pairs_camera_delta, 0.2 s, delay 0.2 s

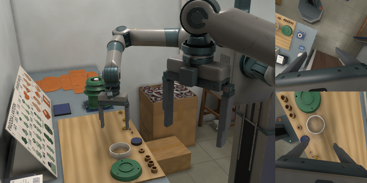R -109 164 1359, 3 92 38, -98 -5 19, 110. L 128 89 657, 2 93 38, 75 24 -62, 128. Base. Camera 770, -2 -93 -38

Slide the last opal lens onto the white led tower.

R: position x=+27 y=+63 z=-62 rotation rx=-0.4 ry=-0.1 rz=+0.1 | L: position x=+0 y=+0 z=+0 | base forward=+0 left=+0 turn_left=+0.0
